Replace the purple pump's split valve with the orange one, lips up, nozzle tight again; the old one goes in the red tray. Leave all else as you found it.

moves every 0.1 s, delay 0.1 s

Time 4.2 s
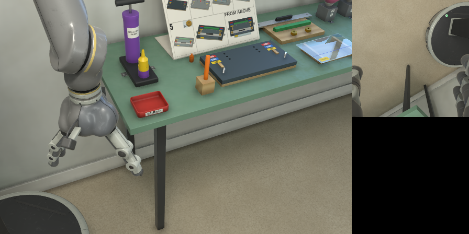C542 R462648384500600500404500526152t500408676i530590678m500590678r470590678e420499427

hold
B501500497
B505500489
B510500477
R500500500 B515500466
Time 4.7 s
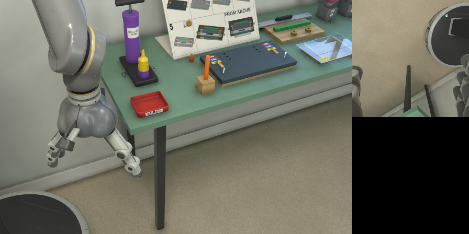C542 R462648383500600500404500529152t500408676i530590678m500590678r470590678e421499427

B519499456
B523499446
B526499439
R500500500 B529498433
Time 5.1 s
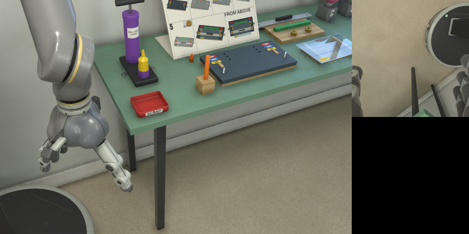C542 R459648377500600500408500540152t500408676i530590678m500590678r470590678e423500425

B531498427
B532498425
B533497424
R499500500 B534497423
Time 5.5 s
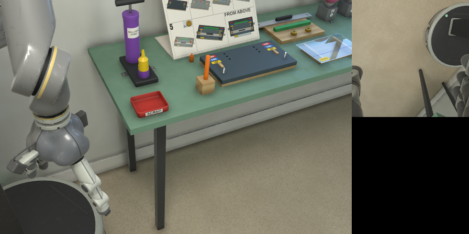C542 R450648366500600500421500561152t500408676i530590678m500590678r470590678e427500422

B533498426
B531498429
B528498433
B526498440
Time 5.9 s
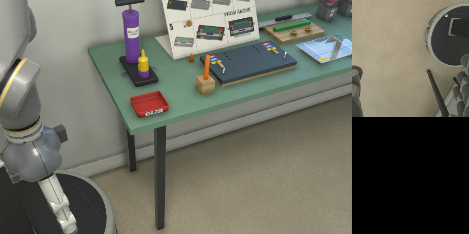C542 R440648358500600500437500578152t500408676i530590678m500590678r470590678e431500418

B523498448
R501500500 B519499457
B514499468
R500500500 B510499478
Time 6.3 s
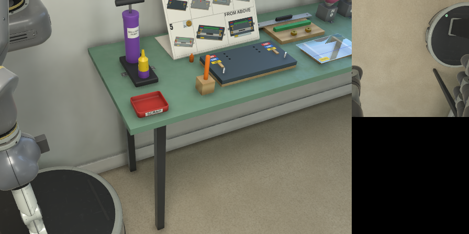C542 R433648355500600500450500586152t500408676i530590678m500590678r470590678e433500414

B505499488
R501499501
hold
hold
